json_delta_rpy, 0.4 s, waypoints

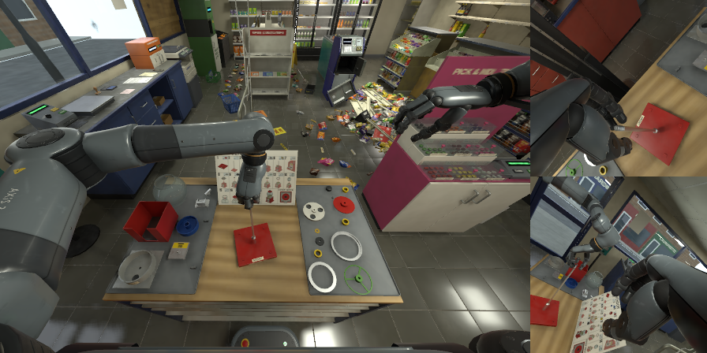R 518 -361 573, 8 40 -91, 17 90 41, 35, tips 17 21 124, 26 72 125, 6 72 124, -13 41 67. L 481 49 368, 31 -6 -95, 93 -21 31, 21, tips 17 -28 123, 25 -66 125, 6 -66 125, -13 -40 67. Base. Head 0 46. Camera 131 -1 813, 70 0 -72, 0 -100 0

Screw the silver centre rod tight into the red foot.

{"right": {"position": {"x": -0.2, "y": 0.4, "z": -0.4}, "thumb": {"thumb_x": -0.1, "thumb_y": -0.8, "thumb_z": -0.1}, "index": {"index_x": 0.1, "index_y": 0.0, "index_z": 0.0}, "middle": {"middle_x": 0.0, "middle_y": 0.2, "middle_z": 0.0}, "ring": {"ring_x": -0.2, "ring_y": 0.0, "ring_z": 0.1}}, "left": {"position": {"x": -1.7, "y": 2.9, "z": -0.1}, "rotation": {"roll": -0.3, "pitch": 0.2, "yaw": 49.7}, "grip": 0.23, "thumb": {"thumb_x": 0.1, "thumb_y": 0.2, "thumb_z": 0.0}, "index": {"index_x": 0.0, "index_y": -0.1, "index_z": 0.7}, "middle": {"middle_x": 0.0, "middle_y": -0.3, "middle_z": 0.0}, "ring": {"ring_x": -0.2, "ring_y": 0.2, "ring_z": -0.3}}}
